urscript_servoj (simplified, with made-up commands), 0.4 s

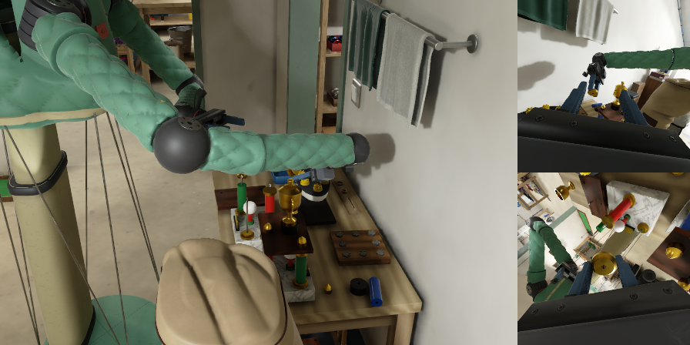R joints 64 48 -83 82 129 -96 6, 711 -271 280, -67 52 -53, 8 -66 -75, 43. L joints 34 28 -83 128 -51 -52 79, 536 -160 373, 78 -61 9, -62 -79 0, 60. Torso joints 945. Base. Camera 548 -1619 980, 4 88 -46, 100 -4 0
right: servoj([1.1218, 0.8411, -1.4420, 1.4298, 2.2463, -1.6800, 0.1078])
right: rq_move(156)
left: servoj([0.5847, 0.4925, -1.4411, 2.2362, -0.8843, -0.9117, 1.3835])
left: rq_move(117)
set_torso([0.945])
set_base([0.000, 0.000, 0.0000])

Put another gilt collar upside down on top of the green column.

right: servoj([1.0196, 0.8968, -1.3413, 1.5903, 2.4896, -1.7239, -0.0812])
right: rq_move(179)
left: servoj([0.5844, 0.4925, -1.4406, 2.2335, -0.8854, -0.9098, 1.3853])
set_base([0.000, 0.000, -0.0001])
